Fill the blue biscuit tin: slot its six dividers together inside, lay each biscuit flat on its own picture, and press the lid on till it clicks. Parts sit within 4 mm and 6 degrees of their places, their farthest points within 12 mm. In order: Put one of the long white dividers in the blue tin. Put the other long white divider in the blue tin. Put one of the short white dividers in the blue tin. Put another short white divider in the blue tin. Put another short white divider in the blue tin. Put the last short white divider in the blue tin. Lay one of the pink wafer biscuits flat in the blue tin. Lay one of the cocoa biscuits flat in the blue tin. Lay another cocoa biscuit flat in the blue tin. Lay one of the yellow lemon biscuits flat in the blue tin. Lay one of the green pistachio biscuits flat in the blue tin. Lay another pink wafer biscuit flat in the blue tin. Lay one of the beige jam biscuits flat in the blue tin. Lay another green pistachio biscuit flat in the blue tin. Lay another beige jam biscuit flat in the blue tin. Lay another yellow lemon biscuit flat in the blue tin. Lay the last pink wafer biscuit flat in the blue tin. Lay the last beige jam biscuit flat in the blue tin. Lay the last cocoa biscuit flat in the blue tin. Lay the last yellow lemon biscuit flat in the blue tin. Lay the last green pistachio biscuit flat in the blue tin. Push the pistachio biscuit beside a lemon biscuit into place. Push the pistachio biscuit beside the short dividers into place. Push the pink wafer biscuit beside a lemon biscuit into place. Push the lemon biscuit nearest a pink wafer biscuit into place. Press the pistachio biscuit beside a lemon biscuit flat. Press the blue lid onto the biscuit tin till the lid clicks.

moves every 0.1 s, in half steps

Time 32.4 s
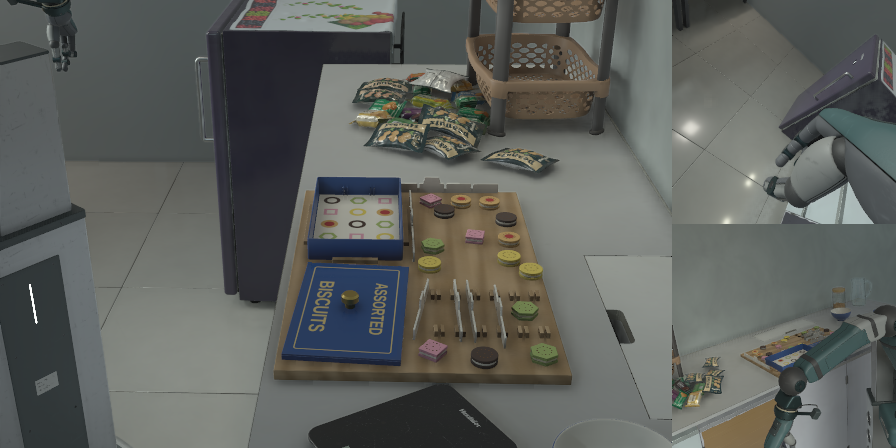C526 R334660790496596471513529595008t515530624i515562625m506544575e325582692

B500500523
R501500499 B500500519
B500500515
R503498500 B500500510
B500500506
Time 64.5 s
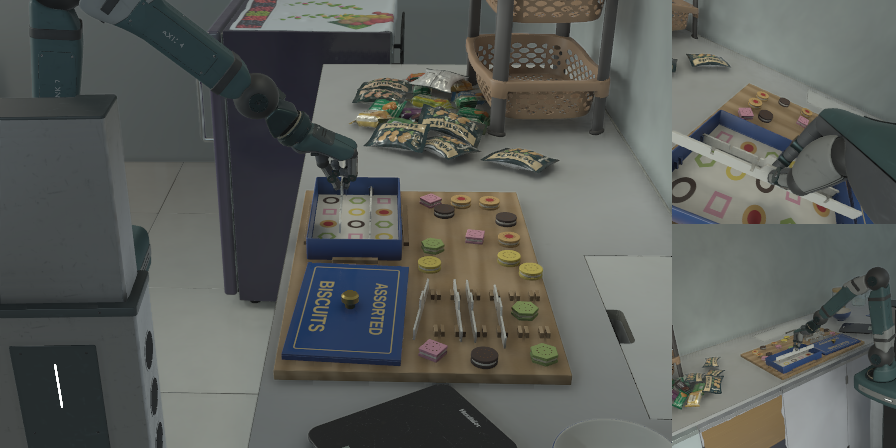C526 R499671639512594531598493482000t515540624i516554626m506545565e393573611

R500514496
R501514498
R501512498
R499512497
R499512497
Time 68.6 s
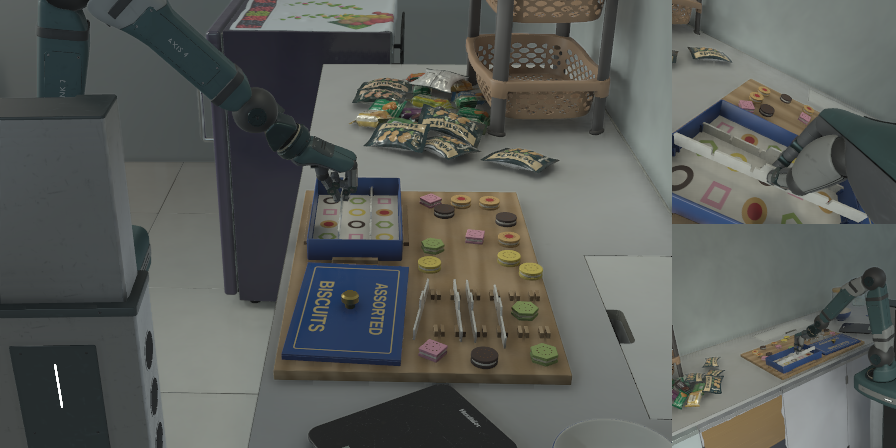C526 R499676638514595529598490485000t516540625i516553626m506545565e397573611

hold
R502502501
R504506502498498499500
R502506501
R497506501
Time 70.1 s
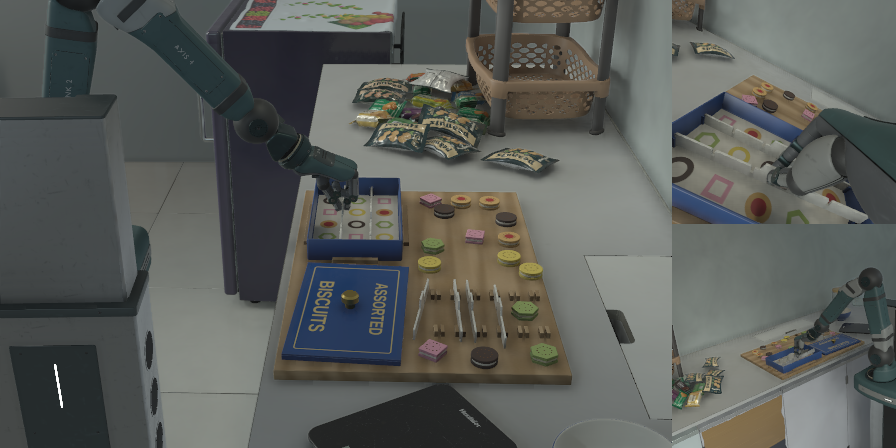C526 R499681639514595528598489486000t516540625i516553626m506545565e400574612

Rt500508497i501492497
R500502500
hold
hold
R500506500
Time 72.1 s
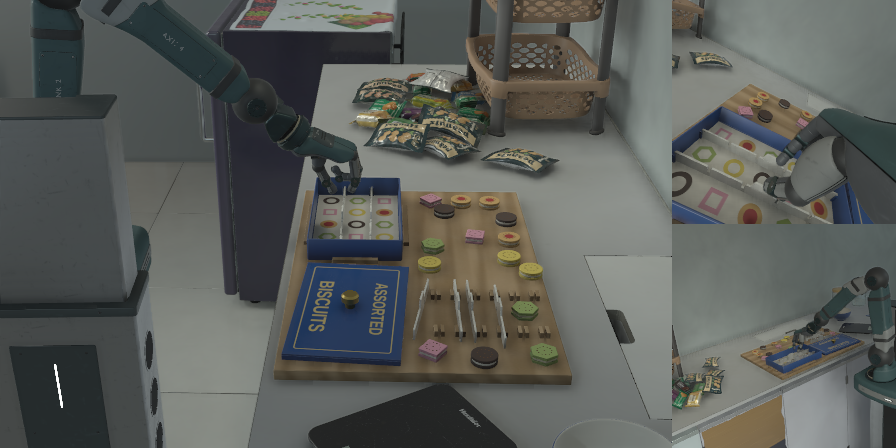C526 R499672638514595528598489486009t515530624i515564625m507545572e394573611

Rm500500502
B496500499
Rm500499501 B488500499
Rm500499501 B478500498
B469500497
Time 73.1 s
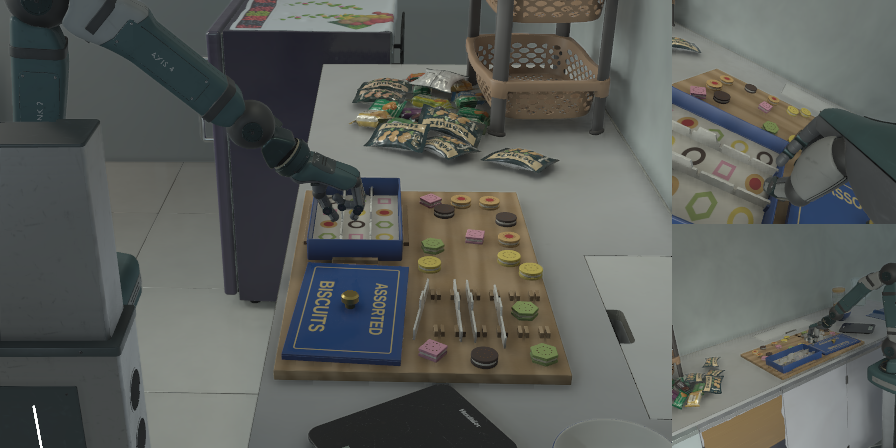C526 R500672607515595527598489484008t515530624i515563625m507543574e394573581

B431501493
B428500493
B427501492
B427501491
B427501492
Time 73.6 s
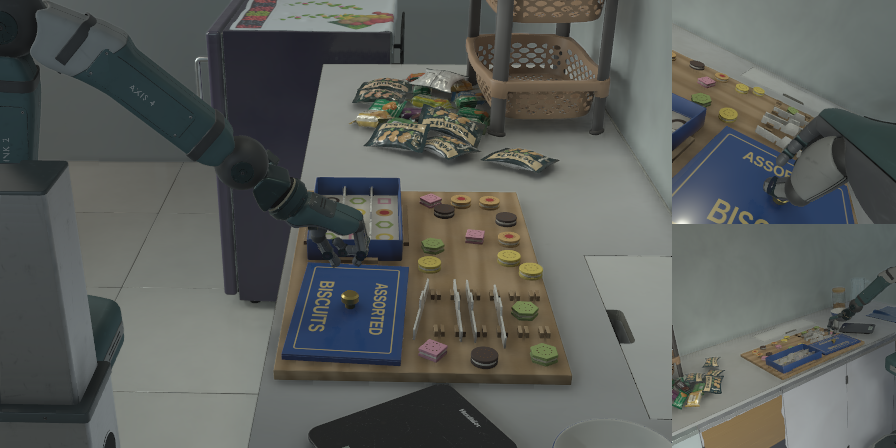C526 R501672566516595527598489481008t515530624i515563625m507543574e394573544

B428500494
B432500493
B436500492
B441500492
B447500494
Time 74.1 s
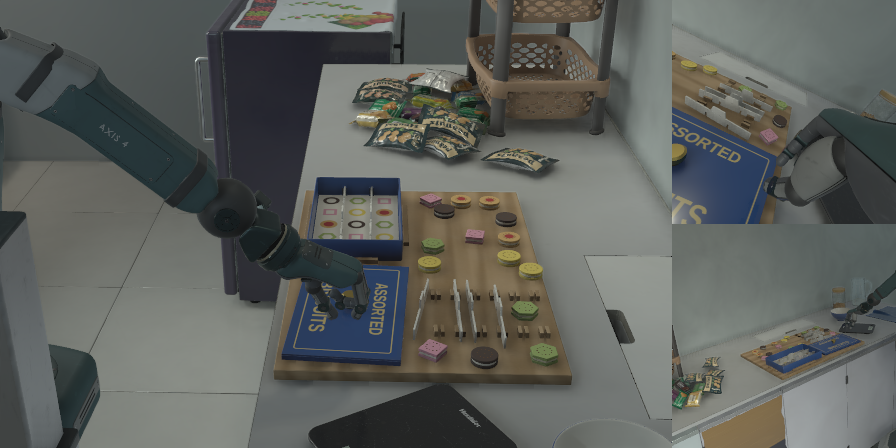C526 R500672532516595527597489479008t515530624i515563625m507543574e393573510

B454500494
B462500495
B470500496
B479500498
B488500498
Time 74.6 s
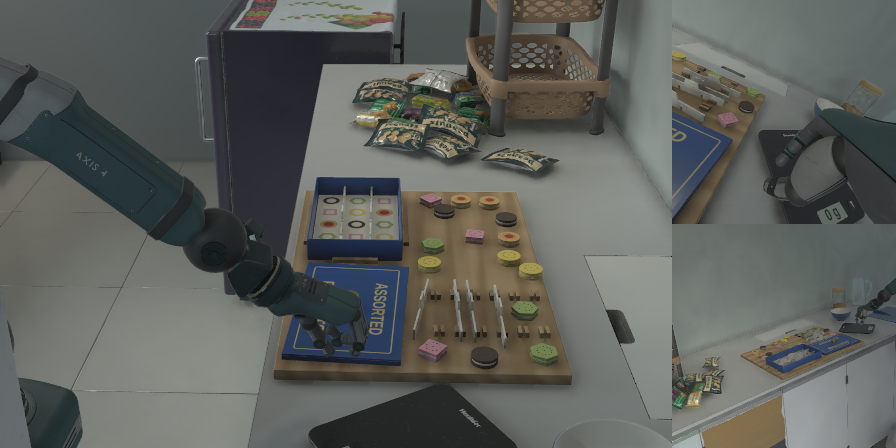C526 R499672509517595527597489477008t515530624i515563625m507543574e392573491

hold
hold
hold
hold
hold
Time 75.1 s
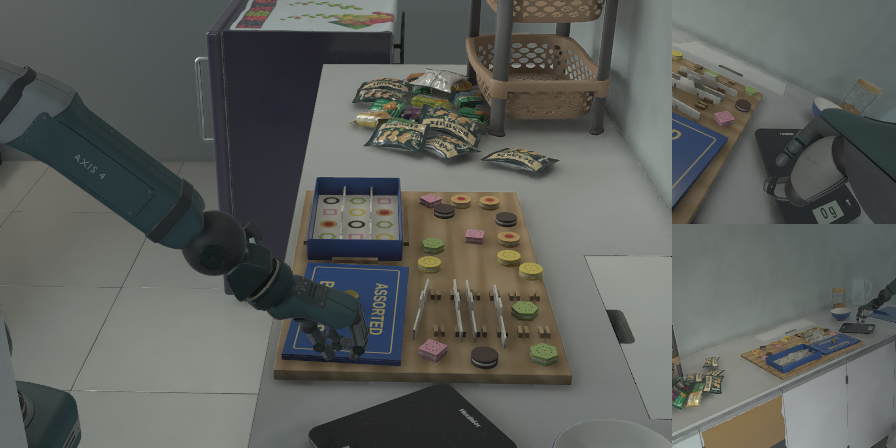C526 R499672507517595526597489477008t515530624i515563625m507543574e392573490

B502500500
B509500500
B516500500
B515500500
hold
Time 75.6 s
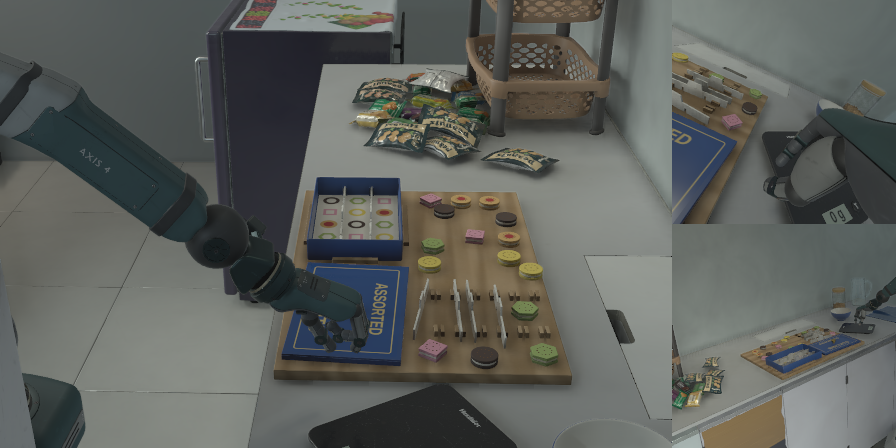C526 R499672512517595526597489477008t515530624i515563625m507543574e392573495

hold
hold
hold
hold
hold
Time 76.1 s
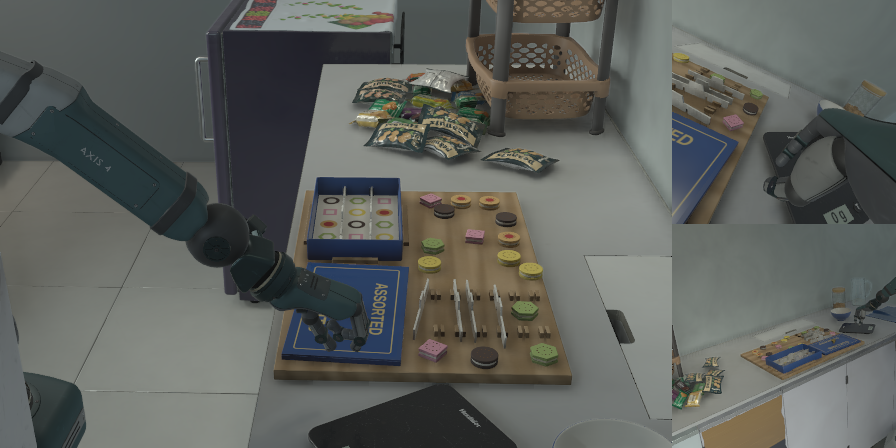C526 R499672512517595526597489477008t515530624i515563625m507543574e392573495

R515500517502498501500t500503500i500498500
R533500537503496499500t500504499m500500499
R553502557505494498500t500502500m499500500
R565502571507492498500t500504499i500498499
R571502582507492498500t500499500i500501500m500500501
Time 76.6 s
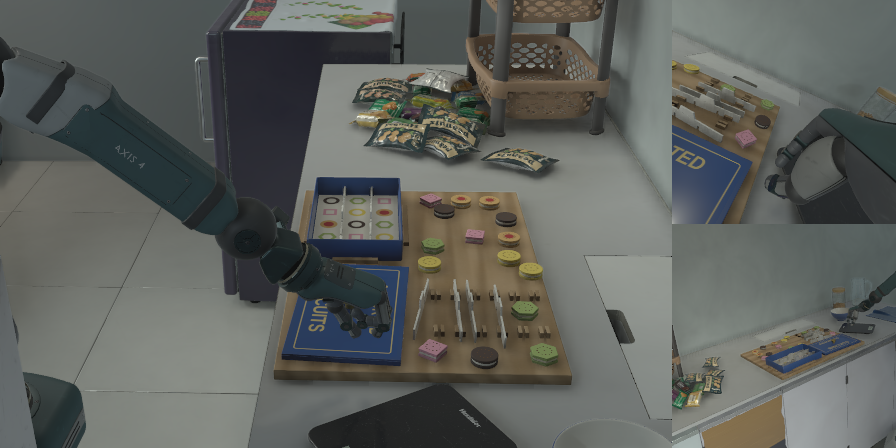C526 R509672523516594530598490480004t515533624i516561625m506543574e402574497

R574502585509494499500t500503499i500497499m500500499
R574502585509494499500t501504499i501495499m500500497
R573502582509494499500
R574500585509496499500t500503499m500500497
R572502584509496499500t499496501i499505501m500500503
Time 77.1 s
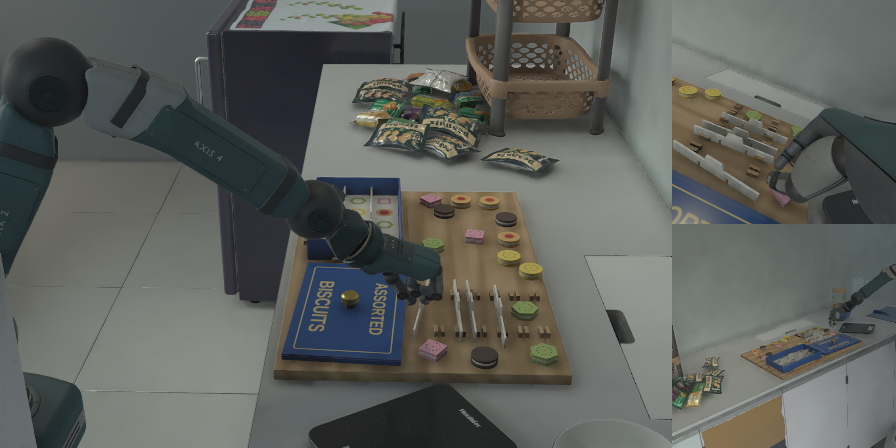C526 R528673544514592537598491485000t516538623i517556624m506543571e420581505

R571504582509496499500t499499501i499502501m500500502
R564508572507498498500t500502500i500499500m500500499
R548516553507498498500
R528522533t500497501i500502501m500500502
R511514515m500500502
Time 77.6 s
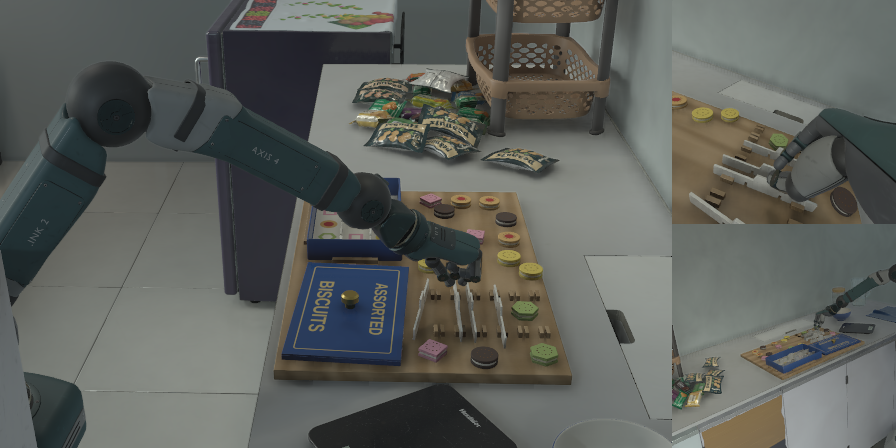C526 R542676560513590542599492487000t516538623i516557624m506543571e434590512

Ri499504501m500500502
R500500500m500500501
hold
R500504500t500499500
R499516502
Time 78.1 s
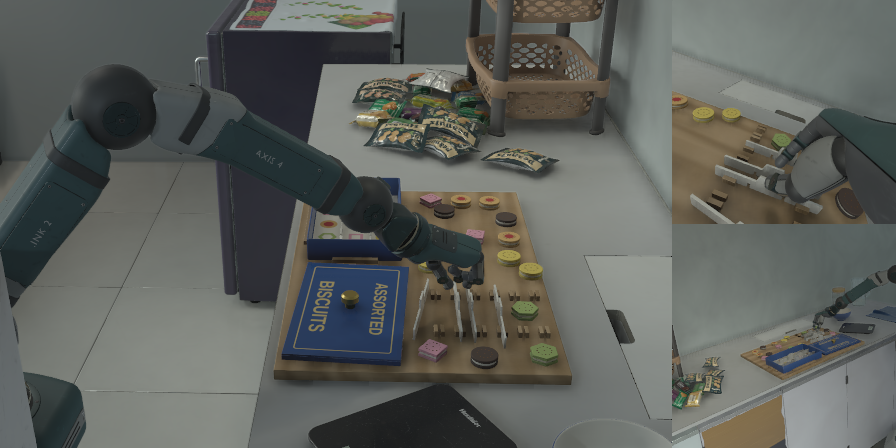C526 R542677560514590542599491487004t515533625i516561625m506543574e434590512

R499532504498498499500
R501538503
R502532501498498499500t500503500i500497500
R503518499t500505499i500497499
R504506500t500503500i500497500
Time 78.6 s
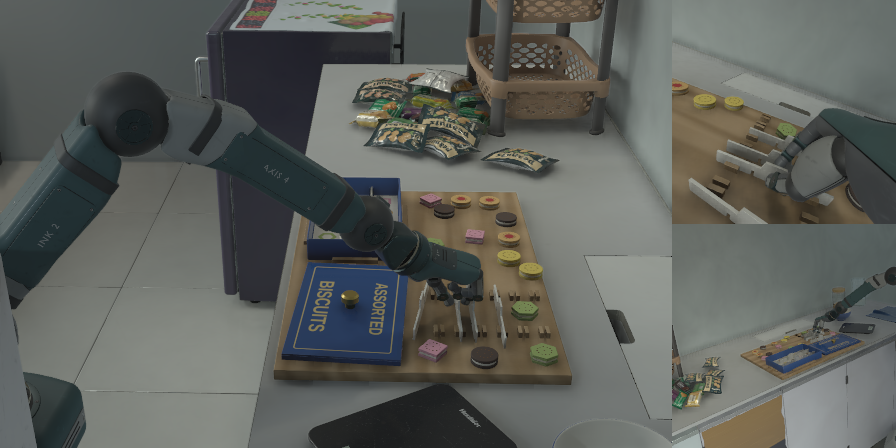C526 R543684561513590541599491488000t515536624i516558625m506543574e437593513

Rt500503499i500498499
Rt500500501i500500501
Rt500503499i500498499
Rt500503501i500498501
Rt500505500i500496500
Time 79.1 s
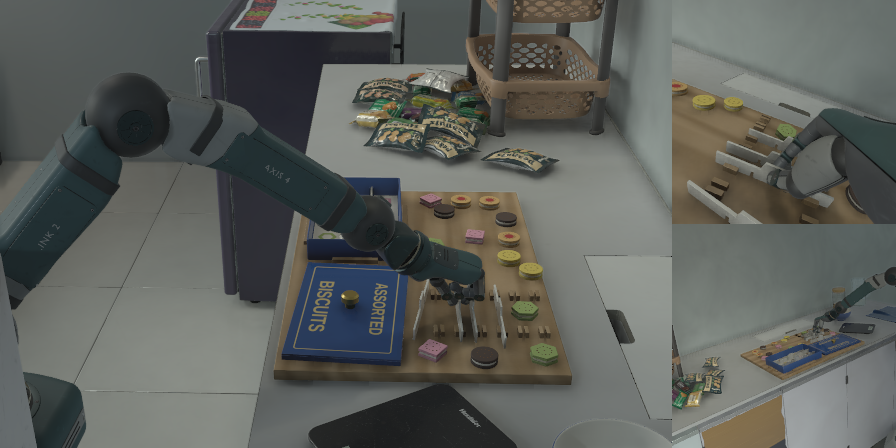C526 R543684561513590541599491488000t515539624i516556625m506543574e438593513

R500500500
Rt500501500i501496500
Rt500505498i501496498
Rt500508497i501493497m500500497
hold
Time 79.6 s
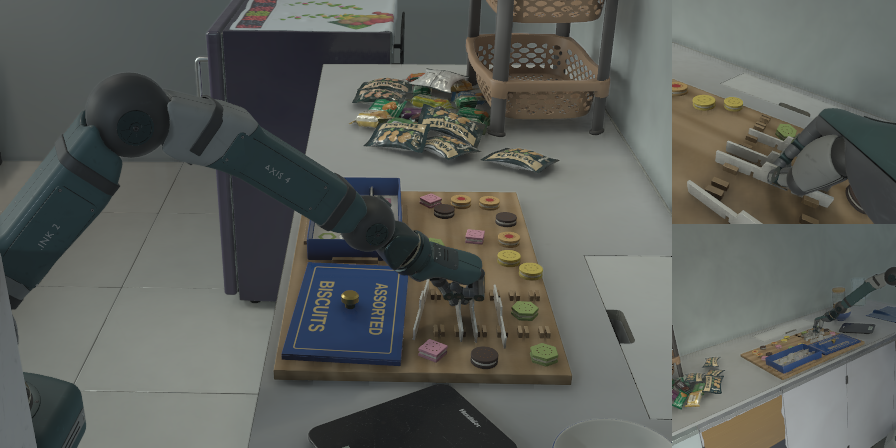C526 R543684561513590541599491488000t515541624i516555625m506543573e438593513

Rt501508498i501493498m500500497
R500488500m500500497
R500468500m500500497
R499440502m500500497
R495416507498498499500
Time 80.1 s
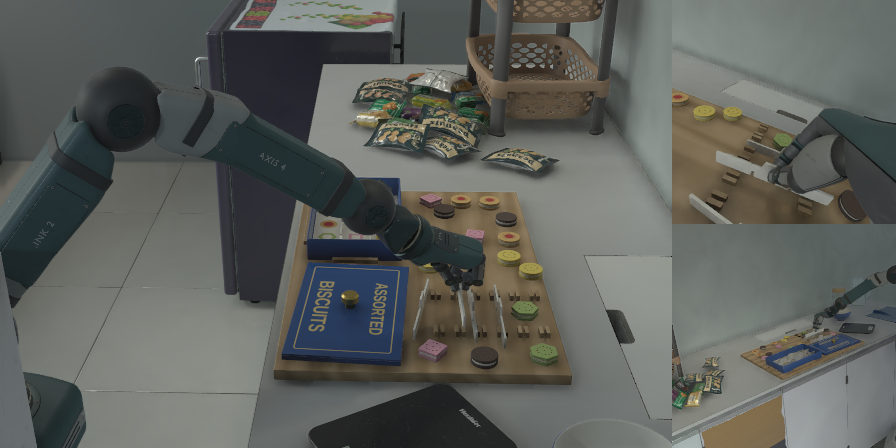C526 R543676561513590542599491488000t515541625i516555626m506544568e435591513

R486416525494488498500m500500497
R473438552487478495500
R463466572483470493500
R458484578482466491500m500501498
R458492580481466488500
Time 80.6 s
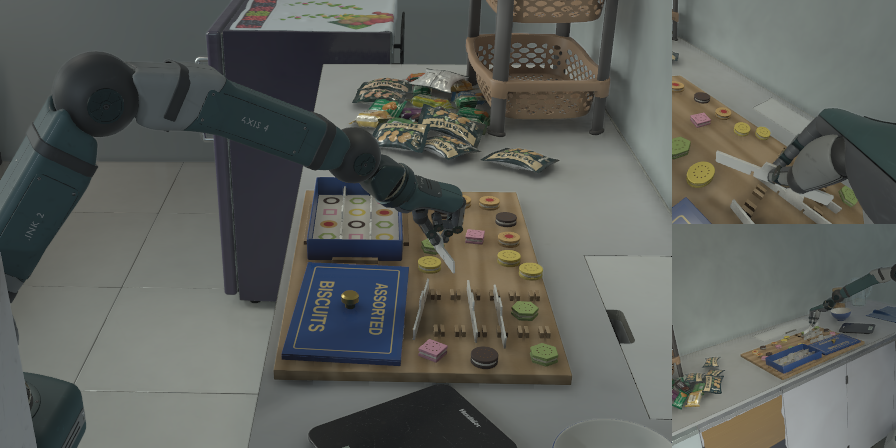C526 R535664575511594532598485512000t515541625i516555626m506544565e429587515

R458494580483466489500
R458494580483466489500
R456494579483466489500
R455494581483466489500
R455494581484466487500
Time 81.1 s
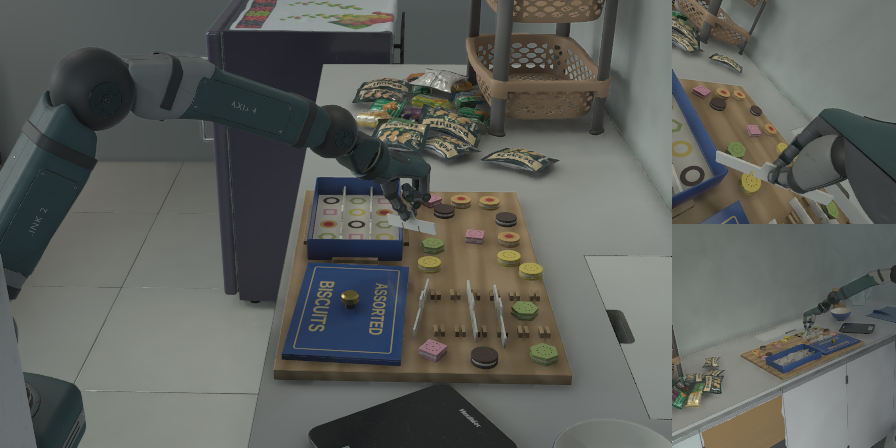C526 R526663593512597521589480541000t515541625i516555626m506545564e426588521

R456496579484466487500
R456494579484466485500
R454494579486466486500
R453494580486468486500
R453494580486468486500
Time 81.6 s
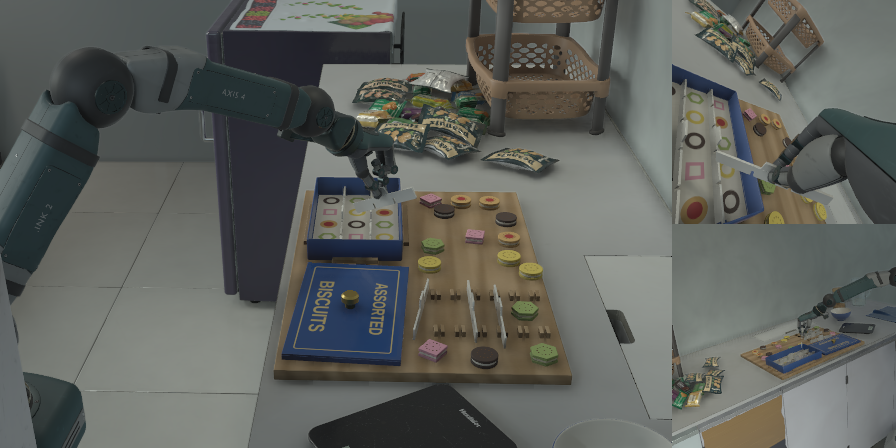C526 R514661614520597511567478570000t515541625i516555626m506545564e424590528

R454494579485466483500
R454494579485466483500
R453496580487468484500
R453496580487468484500
R451496580488468482500
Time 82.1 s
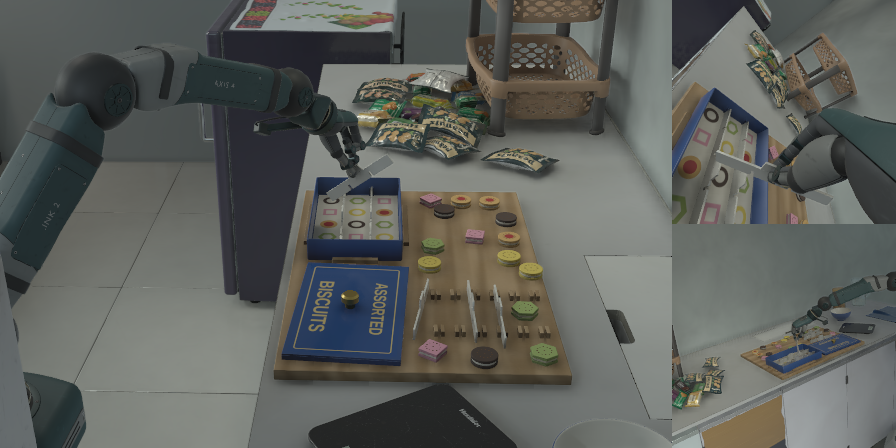C526 R503660634532594506540480589000t515541625i516555626m506545564e422594537

R451494580488468482500
R451496580488468480500
R451496580488468480500
R452494578490468481500
R459496566491474484500
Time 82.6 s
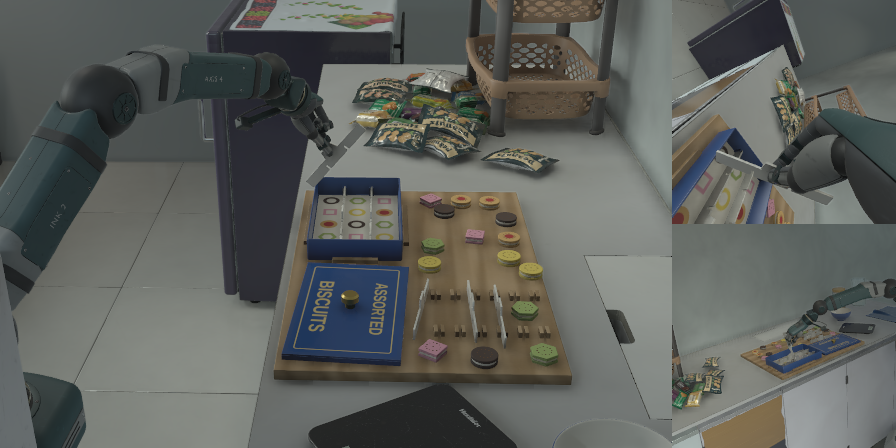C526 R493658652545589508513485598000t515541625i516555626m506545564e421600547

R469498550494480489500
R481498531497488492500
hold
hold
hold
hold
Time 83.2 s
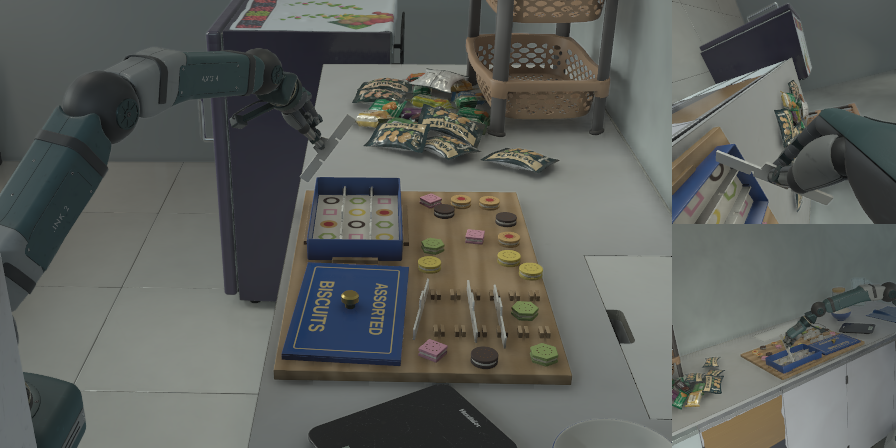C526 R489658659549587509502488599000t515541625i516555626m506545564e420604551

R500518496503498497500
R506536491505498493500
R523536492504498491500
R540526496501500492500
R548524497499500491500
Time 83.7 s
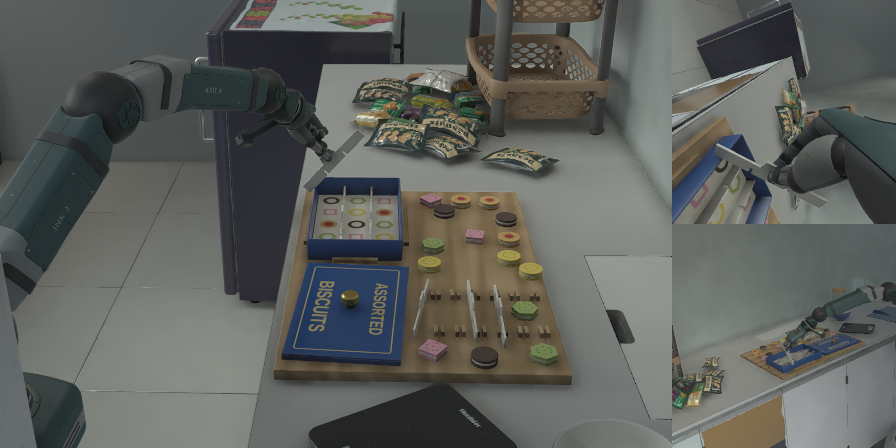C526 R493664658554583511501486599000t515541625i516555626m506545564e421605550

R546530497499500491500
R542536497499500491500
R537540498499500491500
R530540499500500494500
R524532499500500496500
